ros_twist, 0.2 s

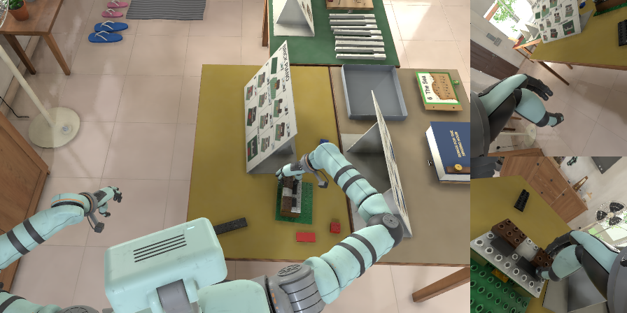R 470 -370 856, -1 0 -100, 34 94 0, 27, tips 12 19 104, 17 59 105, 4 60 105. L 446 202 959, 0 0 -100, -82 57 0, 39, tips 12 -13 104, 18 -65 105, 3 -65 105. Base. Camera -76 -69 2014, 50 -10 -86, -20 -98 0

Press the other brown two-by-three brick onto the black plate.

right_twist: {linear: {x: 0.001, y: 0.000, z: 0.006}, angular: {x: 0.00, y: 0.00, z: 0.00}}
right_gripper: {position: 0.013}
right_thumb: {thumb_x: 0.000, thumb_y: 0.000, thumb_z: 0.000}
right_index: {index_x: 0.000, index_y: 0.000, index_z: 0.000}
right_middle: {middle_x: 0.000, middle_y: 0.000, middle_z: 0.000}
left_twist: {linear: {x: 0.000, y: 0.000, z: 0.000}, angular: {x: 0.00, y: 0.00, z: 0.00}}
left_gripper: {position: 0.039}
left_thumb: {thumb_x: 0.000, thumb_y: 0.000, thumb_z: 0.000}
left_index: {index_x: 0.000, index_y: 0.000, index_z: 0.000}
left_middle: {middle_x: 0.000, middle_y: 0.000, middle_z: 0.000}
cmd_vel: {linear: {x: 0.000, y: 0.000}, angular: {z: 0.00}}
